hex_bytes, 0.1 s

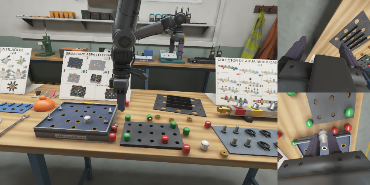R -58 289 556, 0 100 0, -4 0 -100, 24. L 255 128 1056, 0 100 0, 31 0 -95, 94. Base. Camera 399, 2 38 93, 100 -4 0

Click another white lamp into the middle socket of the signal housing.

6C97E6800800800800FC6800800800800800800000800800800
